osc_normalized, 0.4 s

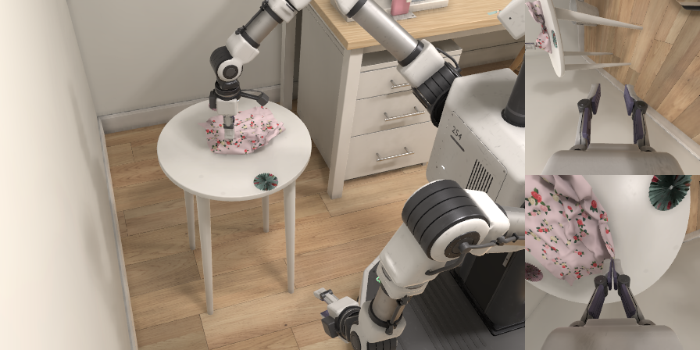R 556 -443 705, 0 0 -100, 36 93 0, 1. L 483 91 621, 7 -78 -63, -14 61 -78, 40. Camera 813 688 1662, -21 -69 -70, -96 29 0

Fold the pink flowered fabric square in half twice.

[0.045, 0.115, -0.017, -0.209, 0.086, -0.001, 1.00, 0.001, 0.003, -0.002, 0.000, 0.000, 0.000, 0.17]
